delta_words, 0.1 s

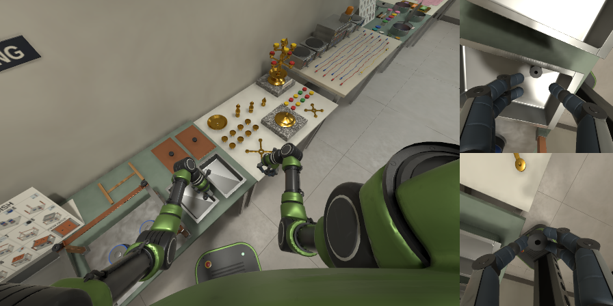R 201 895 439, 0 100 0, 95 0 -31, 20, tips 0 -19 145, 12 18 146, -12 18 146. L -138 931 334, 0 100 0, 85 0 -52, 37, tips 0 28 145, 12 -27 147, -12 -26 146. Base. Camera 1026, 0 85 53, 100 0 0

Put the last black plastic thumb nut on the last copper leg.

R tipaway 0 close 15t500512496i500488496m500489496 L down 17 near 1 close 1t500500500i500500500m500500500 B500500500
